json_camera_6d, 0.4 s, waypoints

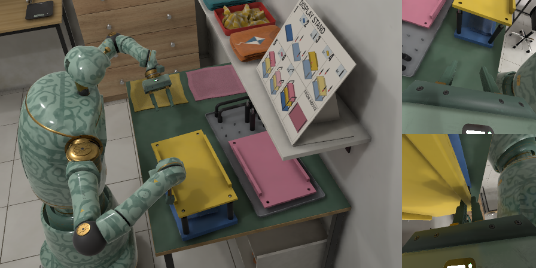R -124 135 1471, -17 10 98, -94 28 -19, 12. L -150 -115 1760, 33 94 -7, -92 31 -24, 53. Base. Camera 1237, -7 -74 -67
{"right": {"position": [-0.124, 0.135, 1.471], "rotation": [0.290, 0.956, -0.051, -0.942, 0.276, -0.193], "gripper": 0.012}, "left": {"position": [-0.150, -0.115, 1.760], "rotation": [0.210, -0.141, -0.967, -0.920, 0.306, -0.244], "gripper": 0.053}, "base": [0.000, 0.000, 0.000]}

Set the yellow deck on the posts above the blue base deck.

{"right": {"position": [-0.124, 0.136, 1.472], "rotation": [0.303, 0.951, -0.054, -0.940, 0.289, -0.178], "gripper": 0.000}, "left": {"position": [-0.150, -0.115, 1.761], "rotation": [0.213, -0.138, -0.967, -0.920, 0.305, -0.246], "gripper": 0.053}, "base": [0.000, 0.000, 0.000]}
